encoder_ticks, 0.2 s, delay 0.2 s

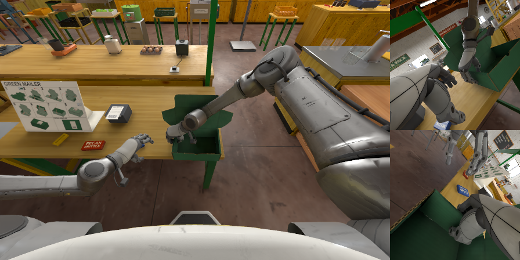R joints 92 21 -124 84 -54 2 139, 540 110 839, 17 0 -99, 3 100 0, 8, tips 17 40 132, 25 64 134, 7 65 135, -12 65 131. L joints 29 82 -88 134 -48 -46 113, 441 235 914, 41 -18 -89, -82 36 -45, 71, tips 11 -7 134, 25 -94 136, 7 -95 135, -11 -95 132. Torso joints 770. Base. Head 0 52. Camera 131 3 1462, 62 0 -78, 0 -100 0
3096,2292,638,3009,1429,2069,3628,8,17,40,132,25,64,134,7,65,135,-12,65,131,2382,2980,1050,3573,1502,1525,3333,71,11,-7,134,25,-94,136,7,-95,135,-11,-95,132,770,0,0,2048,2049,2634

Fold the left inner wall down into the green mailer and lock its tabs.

3097,2288,635,3008,1430,2066,3630,0,14,60,124,23,52,130,6,58,132,-12,64,130,2382,2980,1050,3573,1502,1526,3333,71,12,-7,134,25,-94,136,7,-95,135,-11,-96,132,770,0,0,2048,2050,2634
